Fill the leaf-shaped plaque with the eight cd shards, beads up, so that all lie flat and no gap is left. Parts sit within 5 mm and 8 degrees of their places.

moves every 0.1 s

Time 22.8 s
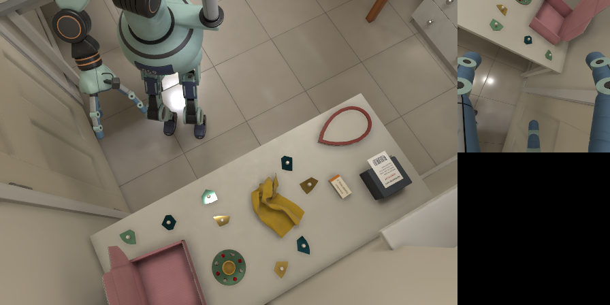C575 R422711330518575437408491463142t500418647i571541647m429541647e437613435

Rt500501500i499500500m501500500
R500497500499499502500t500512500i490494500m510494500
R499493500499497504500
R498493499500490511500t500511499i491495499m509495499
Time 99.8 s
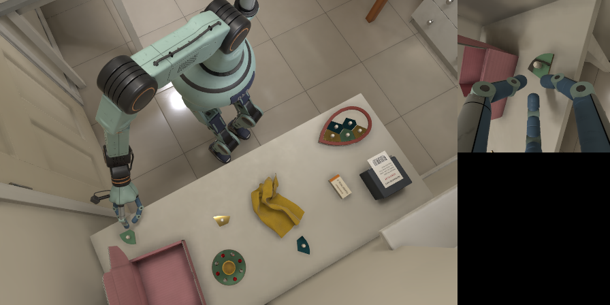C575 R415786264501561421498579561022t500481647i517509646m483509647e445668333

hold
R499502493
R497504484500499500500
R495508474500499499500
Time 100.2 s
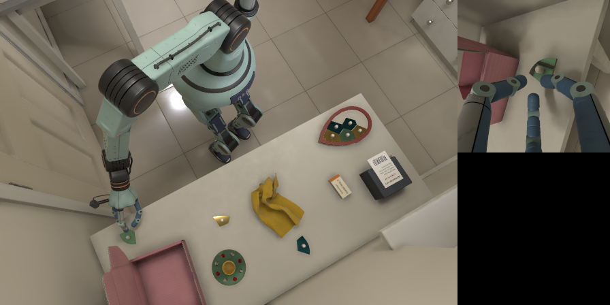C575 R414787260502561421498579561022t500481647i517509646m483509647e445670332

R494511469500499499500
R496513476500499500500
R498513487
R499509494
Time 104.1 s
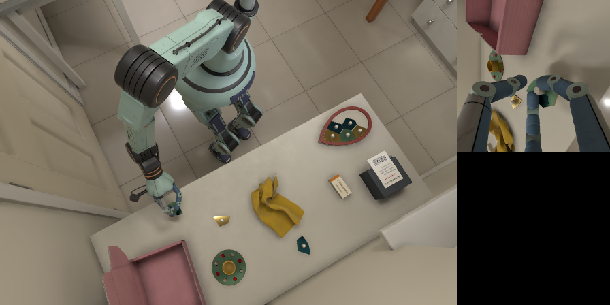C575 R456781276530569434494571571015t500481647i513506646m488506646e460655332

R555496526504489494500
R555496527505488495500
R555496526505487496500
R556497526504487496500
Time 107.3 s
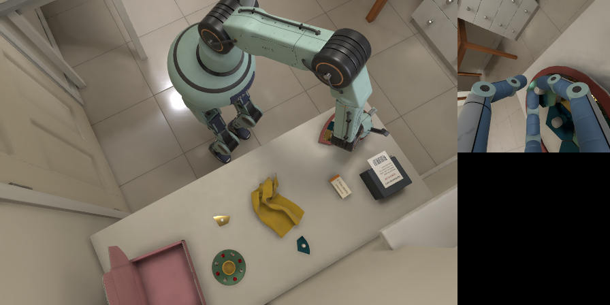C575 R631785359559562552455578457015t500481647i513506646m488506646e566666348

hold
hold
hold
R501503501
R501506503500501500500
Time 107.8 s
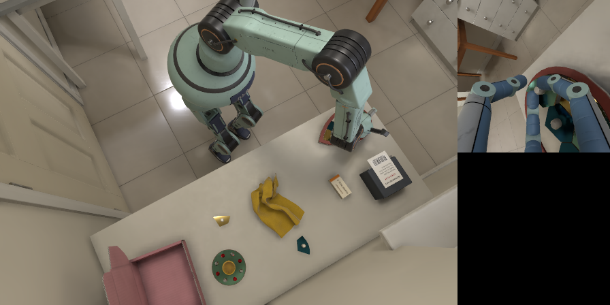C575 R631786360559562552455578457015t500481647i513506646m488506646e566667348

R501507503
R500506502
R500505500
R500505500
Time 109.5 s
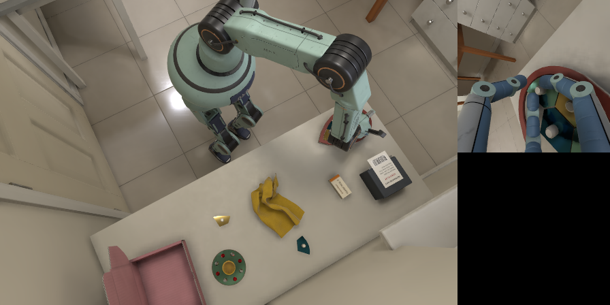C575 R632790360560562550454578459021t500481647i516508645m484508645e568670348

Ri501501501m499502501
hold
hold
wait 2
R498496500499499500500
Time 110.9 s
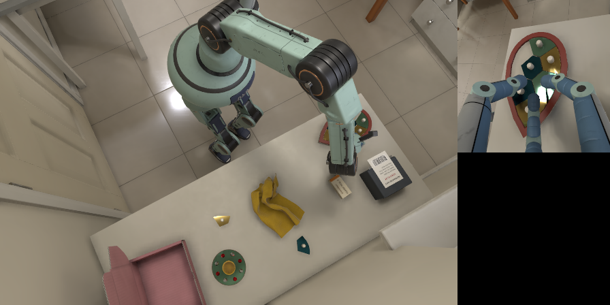C575 R611779342540568561512563423023t500481647i517510646m483510646e555663340

R471496457484466495500
R473498455484466498500
R474499453484466501500
R476500453484466503500
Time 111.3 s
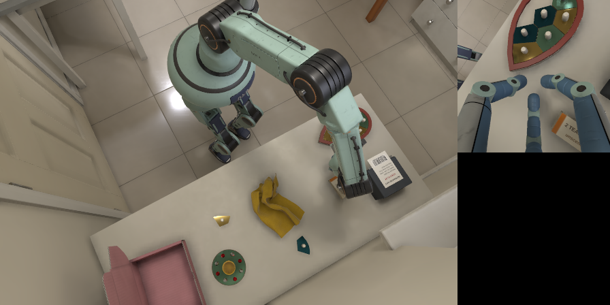C575 R598778323513581557554543427023t500481647i517510646m483510646e553665336

R478501453484466505500
R480502453485466508500
R481503451485466510500
R483505451485466512500
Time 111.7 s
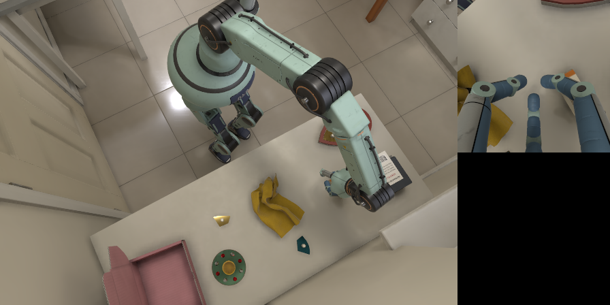C575 R587779299476592533583536458023t500481647i517510646m483510646e555672334

R485505451485467513500
R487506452486467514500
R489507452488466515500
R491507454490466516500
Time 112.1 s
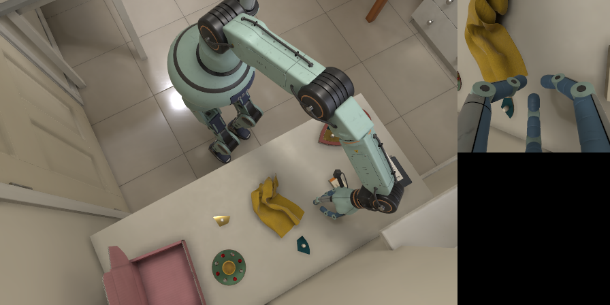C575 R580781277450587498587549494023t500481647i517510646m483510646e560682334

R493508454491466517500
R496508457493467517500
R498509460494467518500
R501508467496470517500
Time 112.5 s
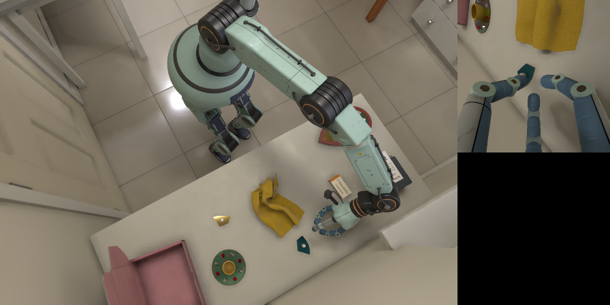C575 R578784257440571464566570527023t500481647i517510646m483510646e564693334

R503507474498474516500
R503505483499481512500
R503503492499488507500
R502501498
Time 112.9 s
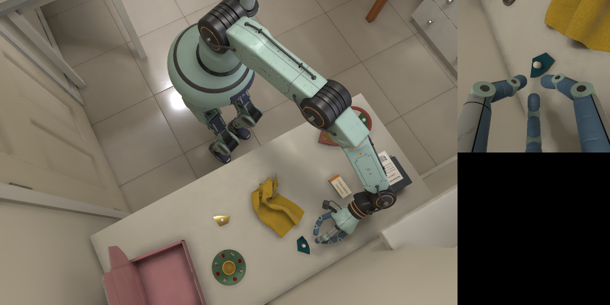C575 R579786251441562449547578541023t500481647i517510646m483510646e565698334

hold
R501501500
hold
R499501499
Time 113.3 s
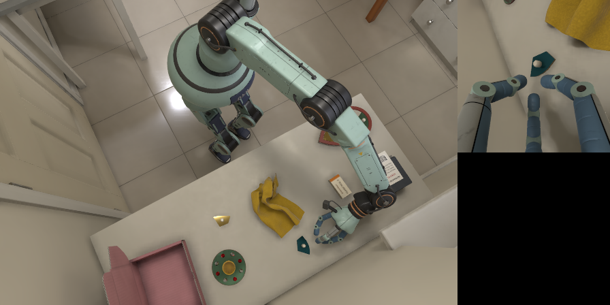C575 R579786251441562448547579540023t500481647i517510646m483510646e565698335

R493501496500499500500
R486504493
R476509488500498501500
R470513484500497501500
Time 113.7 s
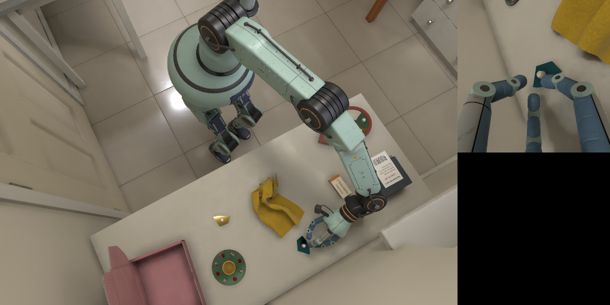C575 R571789246442561447545579541023t500481647i517510646m483510646e563697332

R477514487
R488514493
R496511498
R499506499
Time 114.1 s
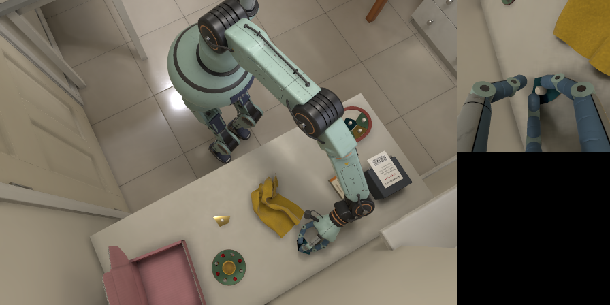C575 R567794244442561446545579542023t500481647i517510646m483510646e560700329

hold
hold
hold
Ri495497498m505497498
hold
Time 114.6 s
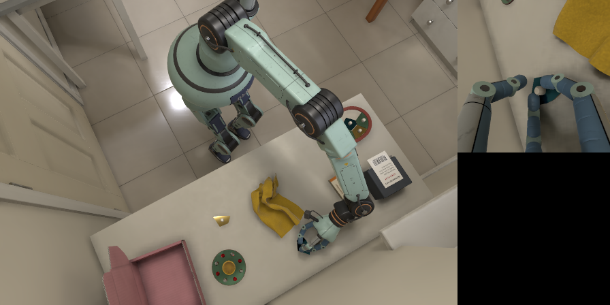C575 R567794244442561446545579542020t500481647i515509646m485509646e560700329

Ri495497499m505497499
Ri495497499m505497499
hold
Ri494498498m506498498
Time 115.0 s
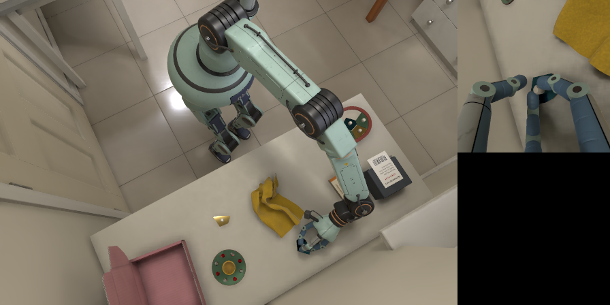C575 R567794244442561446545579542016t500481647i513506646m487506646e560700329

hold
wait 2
R500493500
R500486500
R500480500
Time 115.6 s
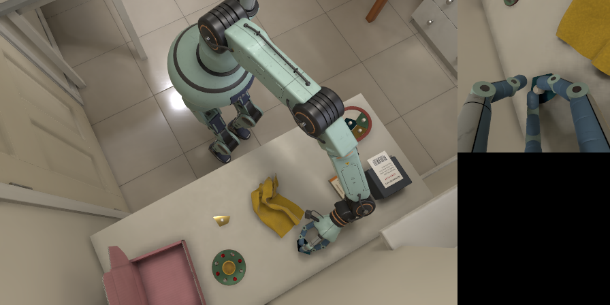C575 R567791244442561446545579542015t500481647i513506646m488506646e560697330

R500479500
R500486500
hold
hold
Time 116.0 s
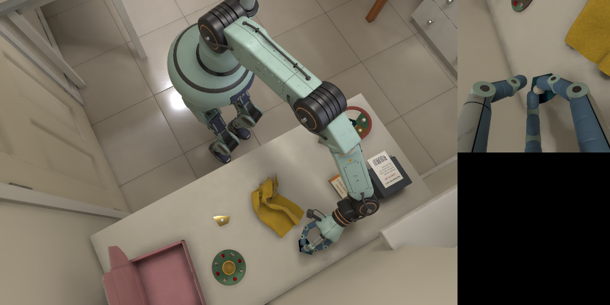C575 R567785244442561446545579542015t500481647i513506646m488506646e559692330

hold
R501496503500499501500
R503492509499498502500
R509490522497496505500
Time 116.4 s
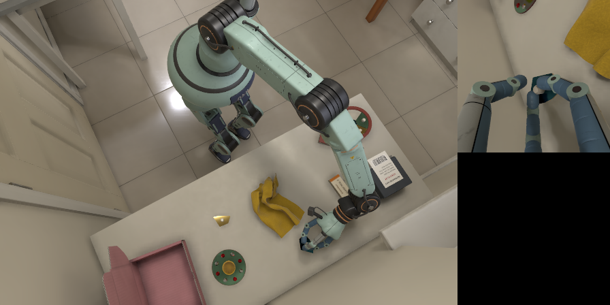C575 R567783246442559444542580542015t500481647i513506646m488506646e560690331

R516490535495493507500
R521493547494490509500
R523496554495487509500
R524498558497485508500
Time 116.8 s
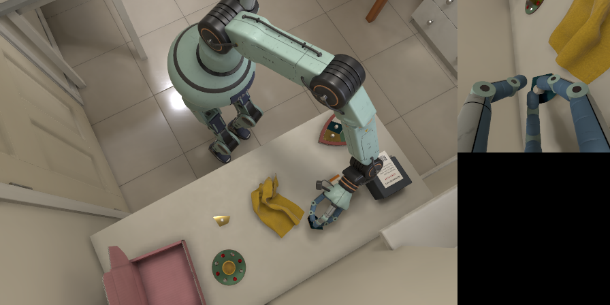C575 R577780267447547430524588541015t500481647i513506646m488506646e568681342

R524499558499483506500
R524500558501482503500
R524500557502482501500
R523500558503482500500
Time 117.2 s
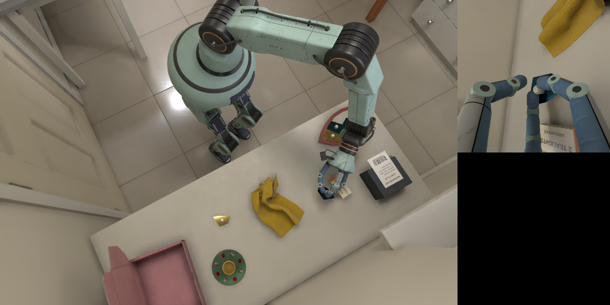C575 R587779292466546418508588546015t500481647i513506646m488506646e575672357

R523501557505482499500
R523501556506482498500
R523500556507482497500
R523499556507483496500
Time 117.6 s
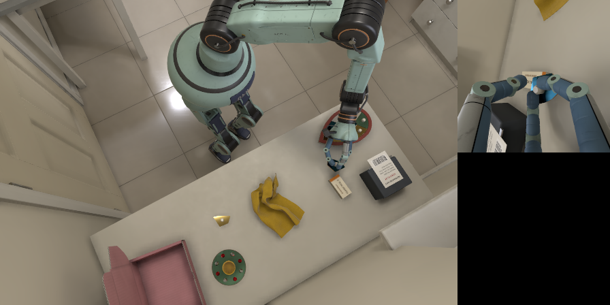C575 R598779317491554416497584554015t500481647i513506646m488506646e577663372

R524500556507484496500
R524500556507486496500
R525500556506486497500
R525500555504486498500
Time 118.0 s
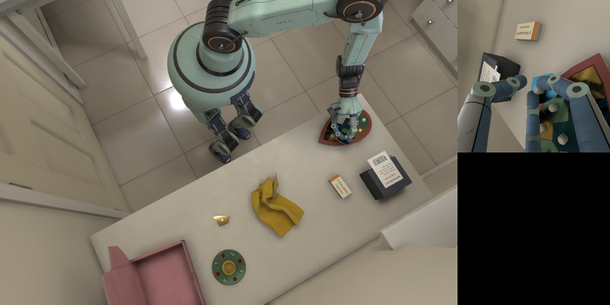C575 R609779342512561422489579560015t500481647i513506646m488506646e577658386

R525501555503487498500
R525503552501489498500
R524507546500491499500
R517510533500493500500
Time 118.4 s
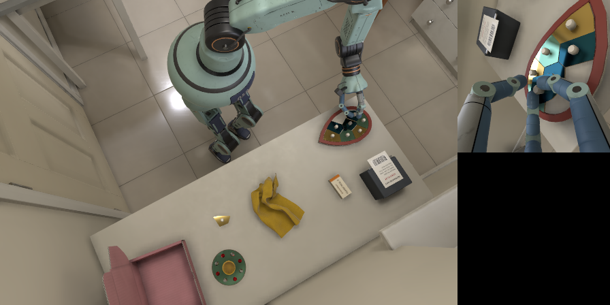C575 R619782363525561425481579558015t500481647i513506646m488506646e579659400

R510512520500495500500
R505510511
R502506506500499500500
R501502502
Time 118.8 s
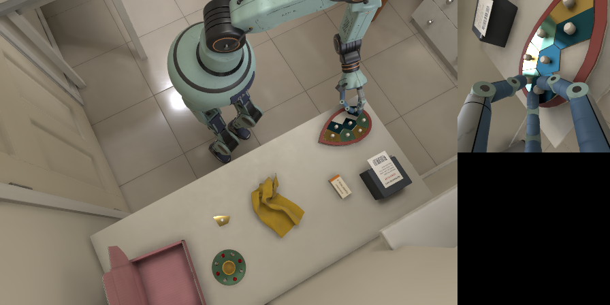C575 R621785368528561426479579557015t500481647i513506646m488506646e582663404

R500501500
hold
hold
R500503498501500503500
R500506496501500505500
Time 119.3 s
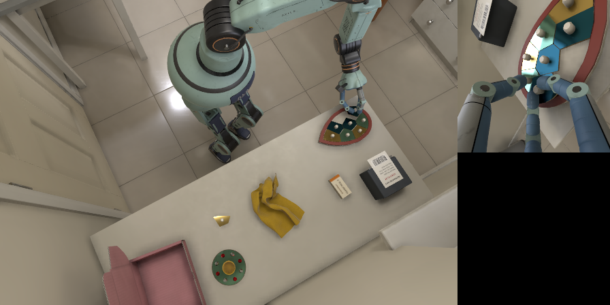C575 R621786367527562426478578558015t500481647i513506646m488506646e582663404

R500507497501500504500
R500507498501500502500
R500506499
R500505499
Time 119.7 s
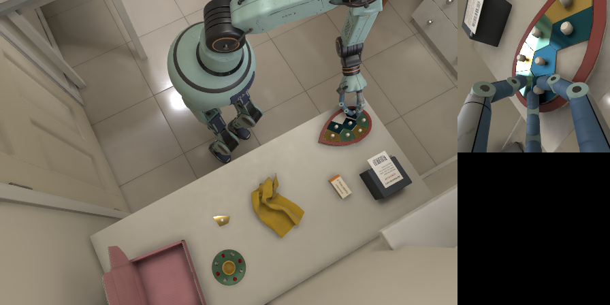C575 R621789366524564427474577559015t500481647i513506646m488506646e583665403

R500504500
R500503500
R500502500
R501502499
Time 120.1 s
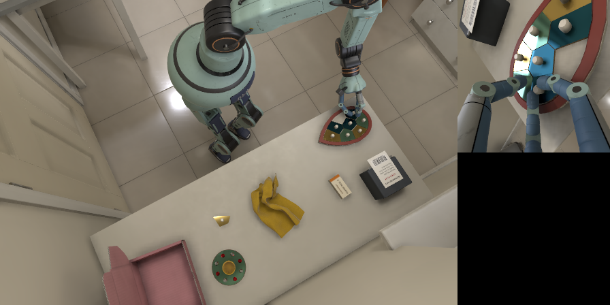C575 R621790366525564427475577559015t500481647i513506646m488506646e583666403

hold
hold
hold
Ri503502500m497502500
hold
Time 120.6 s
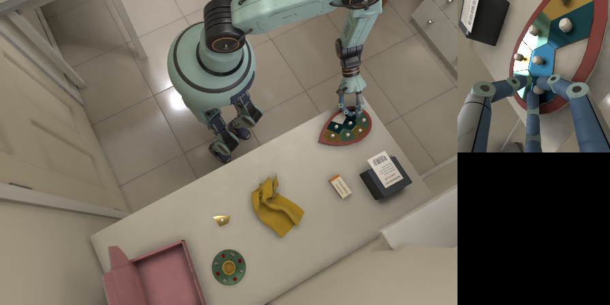C575 R621791366525564427475577559015t500481647i513506646m488506646e584667403

Ri503502500m497502500
Ri503502499m497502499
Ri502502500m497502500
Ri501501501m499502501
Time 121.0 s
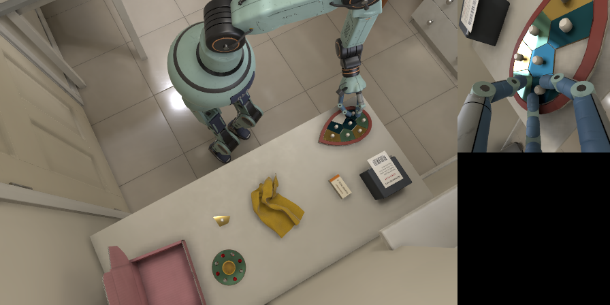C575 R621790366525564427475577559022t500481647i517509645m483509645e584667403

hold
hold
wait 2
R499495499500501500500
R496490496
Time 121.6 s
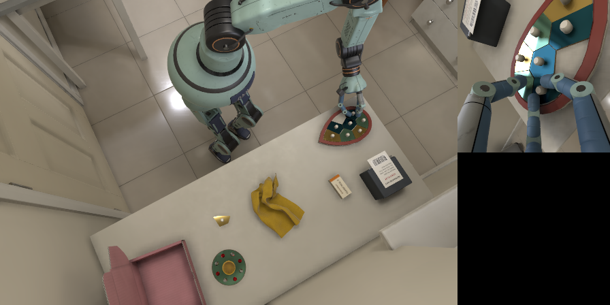C575 R621789366524564427475577559023t500481647i517509646m483510646e583666403

R483485492500500502500
R469482487500500505500
R457484481499502507500
R450486476499504509500
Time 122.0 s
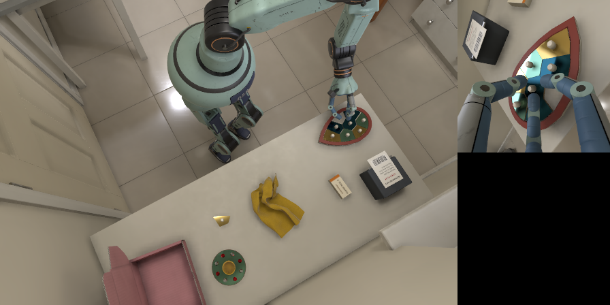C575 R606782359518565426470575559022t500481647i517509646m483510646e578657399

R448489473499505509500
R448491470499506507500
R449493469500508506500
R449493467501511505500
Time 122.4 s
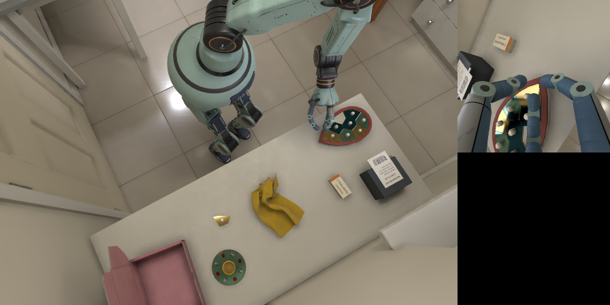C575 R586778348506566425468572561022t500481647i517509646m483510646e573650389

R450495465502513503500
R450496464502514501500
R450497463502515499500
R452498463502516498500
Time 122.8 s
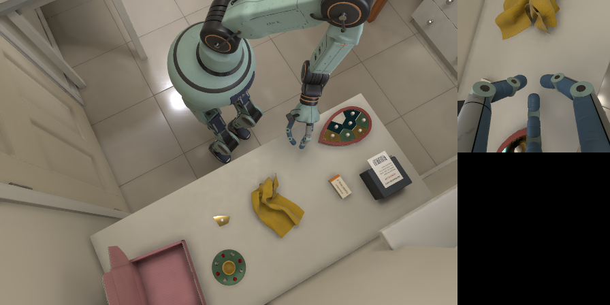C575 R561776330488569429483569570022t500481647i517509646m483510646e566646375

R452499461501517497500
R452500460500518496500
R453500459499517496500
R454501459498516496500
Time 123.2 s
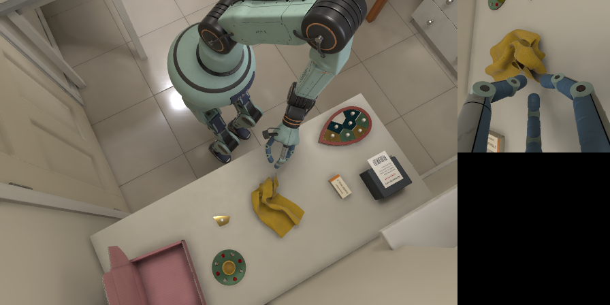C575 R540776313475570434505569572022t500481647i517509646m483510646e556645358

R455503459497515495500
R455505459496513496500
R456506458495511497500
R457507457494508498500
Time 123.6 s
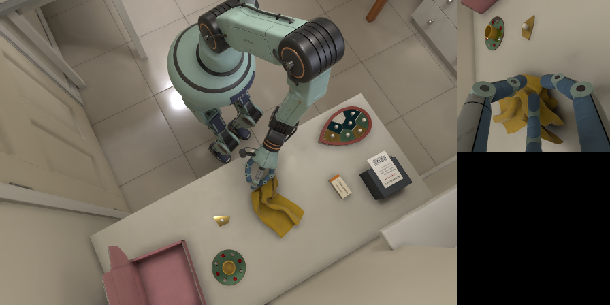C575 R520779295467569435523572565022t500481647i517509646m483510646e544648342

R458510458493505498500
R461512461492503499500
R471512469493500499500
R481511478495499500500
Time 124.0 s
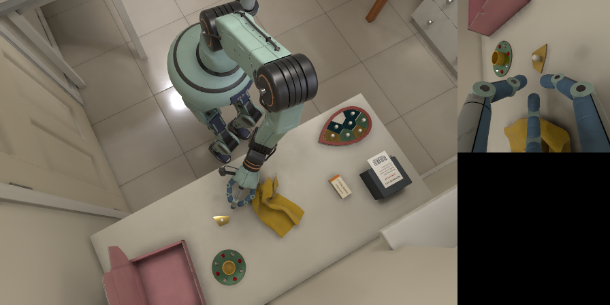C575 R505784279466563430526578557022t500481647i517509646m483510646e532656328

R490509488497499500500
R496506494
R500503497
hold
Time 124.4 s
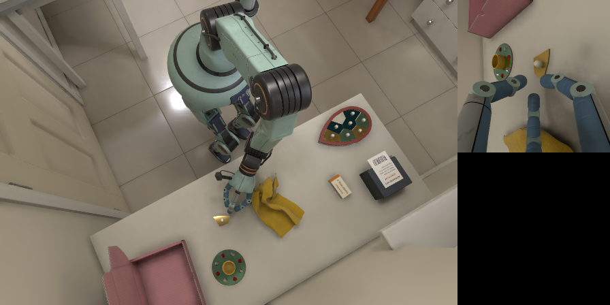C575 R504786277466562429526579556022t500481647i517509646m483510646e530660325

hold
hold
R495502495
R489504489
R482507481499498500500
